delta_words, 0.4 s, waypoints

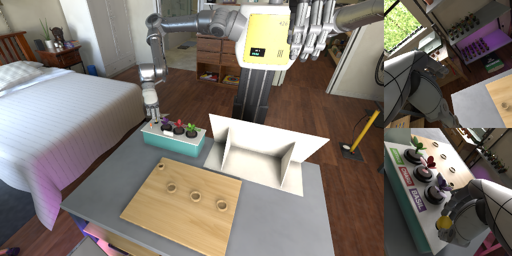R -184 560 840, 0 100 0, 22 0 -97, 24, tips 15 29 134, 25 68 135, 6 69 135, -11 47 60. L 218 107 444, 0 100 0, 21 0 98, 104, tips 9 10 133, 25 -112 135, 6 -113 135, -11 -113 131. Base. Camera 681, 0 60 80, 100 0 0

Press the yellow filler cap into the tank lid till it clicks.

R down 11 near 1 close 15t500521494i499489497m501491496r500499500 L left 1 near 1 tipaway 0 B500500500
